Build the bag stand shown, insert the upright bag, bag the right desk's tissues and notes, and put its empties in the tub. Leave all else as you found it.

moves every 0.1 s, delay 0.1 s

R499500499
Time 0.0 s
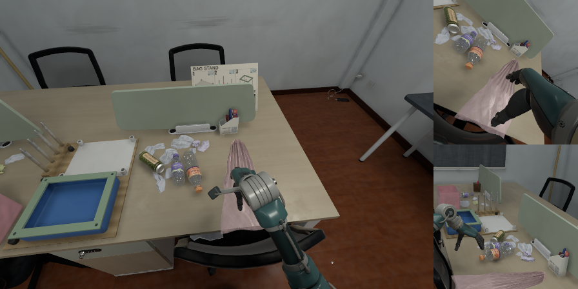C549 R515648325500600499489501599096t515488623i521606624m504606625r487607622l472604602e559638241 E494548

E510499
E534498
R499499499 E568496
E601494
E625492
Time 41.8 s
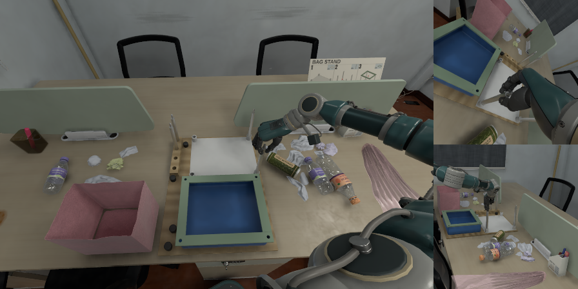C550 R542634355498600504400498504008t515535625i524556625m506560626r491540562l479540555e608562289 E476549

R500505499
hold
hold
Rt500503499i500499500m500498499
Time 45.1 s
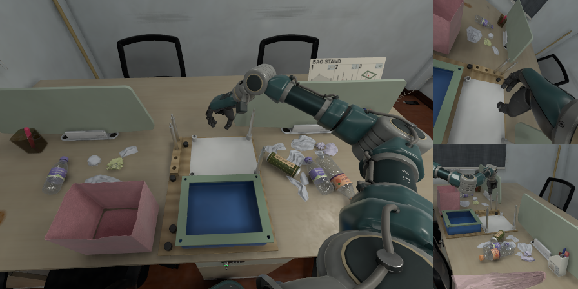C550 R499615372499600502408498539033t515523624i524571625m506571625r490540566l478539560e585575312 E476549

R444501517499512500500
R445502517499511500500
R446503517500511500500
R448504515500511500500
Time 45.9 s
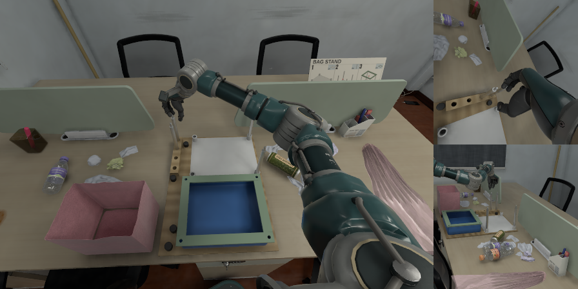C550 R457617385500600500423500564033t515523624i524571625m506571625r490540566l478539560e546580327 E476549

R487501503500503500500
R494500501
hold
hold
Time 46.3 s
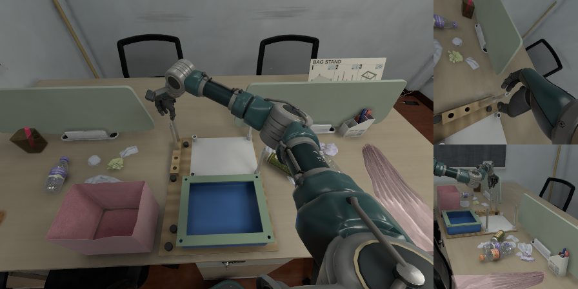C550 R451618388500600500426500568033t515523624i524571625m506571625r490540566l478539560e539579328 E476549

hold
R498508499
R497516500
R497524501
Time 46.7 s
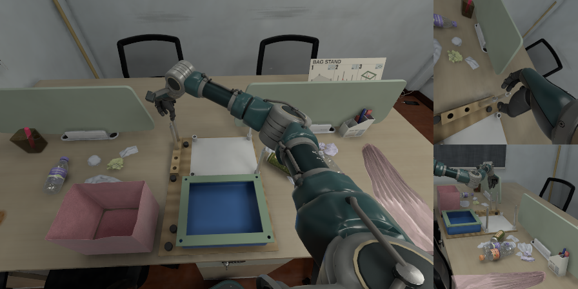C550 R451620388500600500426500568033t515523624i524571625m506571625r490540566l478539560e539579328 E476549

R498526501
R499528500
R499527499501500500500
R499522498
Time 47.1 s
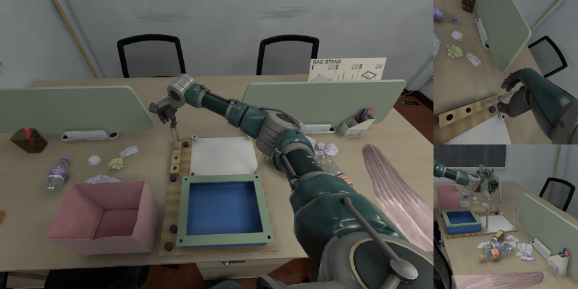C550 R450631389500600500426500568033t515523624i524571625m506571625r490540566l478539560e537584327 E476549

R499518498
R500509499
hold
hold
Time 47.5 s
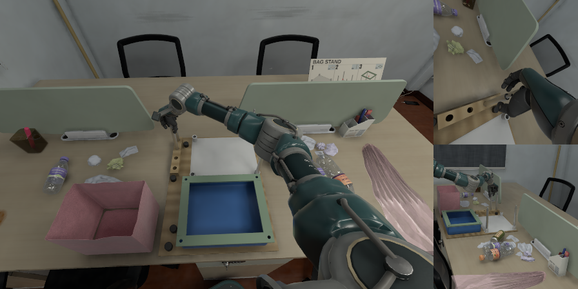C550 R450637389500600500426500568033t515523624i524571625m506571625r490540566l478539560e536587326 E476549

R500499498t500503500i500498500m500498500
Rt500505500i500496500m500495500
Ri500496500
Rt500504500i500496500m500495500
Rt500504500i500496500m500495500
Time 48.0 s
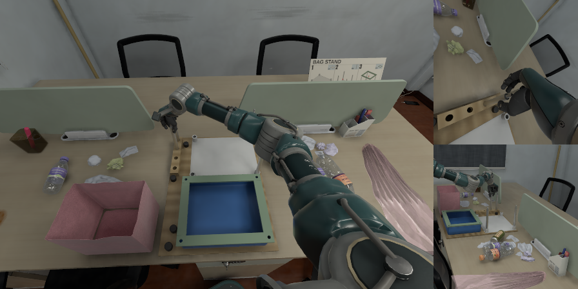C550 R450637389500600500426500568026t515527624i524568625m506567625r490540566l478539560e537587326 E476549

Rt500504500i500496500m500495500
Rt500504500i500495500m500495500
Rt500504500i500495500m500495500
Rt500504500i500495500m500495500
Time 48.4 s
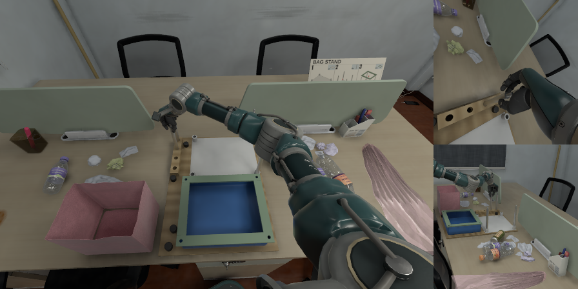C550 R450637389500600500426500568015t515531624i524562625m506561625r490540566l478539560e537587326 E476549

Rt500502500i500495500m500498500
Rt500499500i500495500m500501500
Ri500495500
Ri500495500
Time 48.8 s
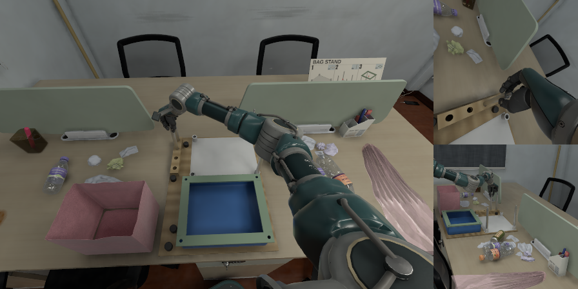C550 R450637389500600500426499568011t515532625i524556625m506559626r490540566l478539560e537587326 E476549

Rt500503499i500499499m500498499
R499498499t500506499i499499499m500497499r500500499l501500498
R499490498r500500497
R500481498m500497499l501500497
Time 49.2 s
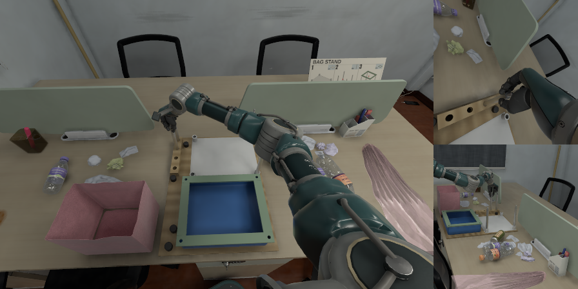C550 R450637389500600500426500568009t515533624i524553625m506560625r490540566l478539559e537587326 E476549

R500473498
R500472498t500503499r500501498l500501498e501486505
R499476499
R500484499
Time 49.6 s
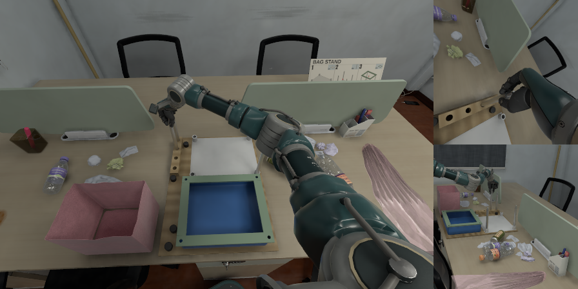C550 R450628389500600501426499568008t515533624i523554625m506560626r490540563l479539557e538584327 E476549

hold
R500497498
hold
hold
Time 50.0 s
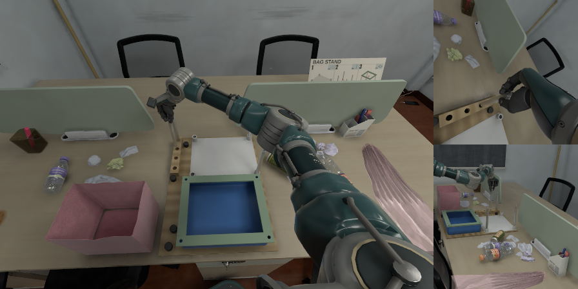C550 R450624389500600500426499568008t515533624i523553625m506560626r490541562l479540556e538581328 E476549

hold
R502498495500502500500
R504497491500505500500
R508496486500509500500
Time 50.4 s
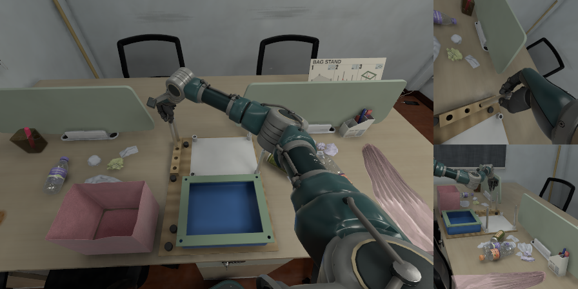C550 R450624388500600500427500568008t515533624i523553625m506560626r490541562l479540556e539582328 E476549

R510495482500512500500
R513494477501515500500
R515493474501517500500
R516493472500519500500
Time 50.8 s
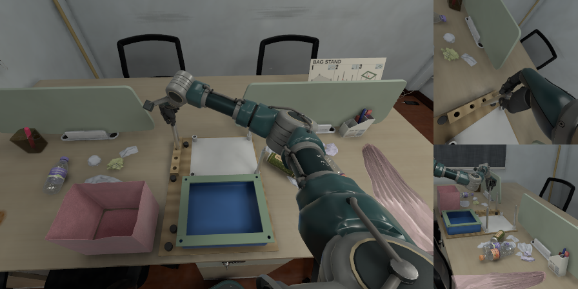C550 R455622381499600501441499581008t515533624i523553625m506560626r490541562l479540556e547583326 E476549

R517493471500520500500
R517493470500520500500e512500498
R517493470500519499500
R516492472500519499500
